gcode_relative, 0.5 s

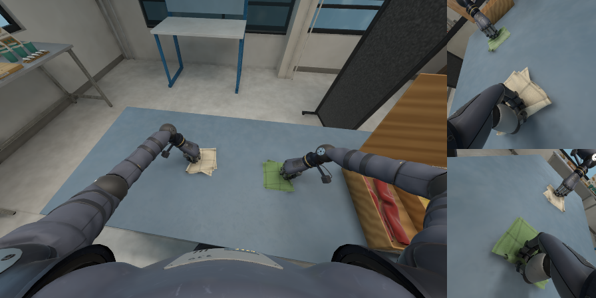R 446 -335 17, -1 -16 -99, 9 98 -16, 0, tips 16 43 121, 21 57 124, 4 59 124, -13 57 121, -27 59 109. L 546 175 17, 2 16 -99, 12 98 16, 0, tips 16 -44 121, 21 -58 124, 4 -57 124, -12 -56 122, -28 -59 109. Base. Head 0 54. Camera 123 0 716, 58 0 -81, 0 -100 0

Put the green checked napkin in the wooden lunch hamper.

T1 G91 G1 X0.1 Y1.1 Z-0.6 A2.6 B-0.3 C0.0 S0.0
T1 M100 (thumb) -0.1 2.5 -0.3
T1 M100 (index) -0.4 -2.0 -0.3
T1 M100 (middle) 0.0 -2.0 0.3
T1 M100 (ring) 0.0 -2.1 0.0
T1 M100 (little) -0.2 -2.8 0.0
T2 G91 G1 X-0.3 Y-1.4 Z0.1 A-3.0 B0.3 C0.0 S0.5
T2 M100 (thumb) 0.3 -2.2 -0.4
T2 M100 (index) -0.2 3.0 -0.6
T2 M100 (middle) 0.0 2.3 0.2
T2 M100 (ring) 0.0 2.5 0.0
T2 M100 (little) 0.2 2.2 0.0
